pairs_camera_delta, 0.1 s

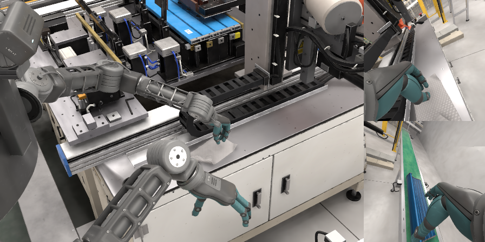R 91 219 1051, 7 78 62, 99 1 -13, 96, tips 15 -12 123, 21 106 124, 4 106 125, -13 107 122. L 151 74 1737, 1 82 57, -70 41 -59, 12, tips 15 -34 124, 21 -60 125, 4 -62 125, -13 -60 122. Base. Camera 1917, -7 -78 -62

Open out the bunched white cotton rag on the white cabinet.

R: position x=+0 y=+0 z=+0 | L: position x=-12 y=+24 z=-9 rotation rx=-2.6 ry=-4.3 rz=-0.2 grip=-12 thumb thumb_x=+1 thumb_y=-10 thumb_z=-3 index index_x=-1 index_y=+8 index_z=-1 middle middle_x=+0 middle_y=+6 middle_z=-2 ring ring_x=+0 ring_y=+1 ring_z=+0 | base forward=+0 left=+0 turn_left=+0.0
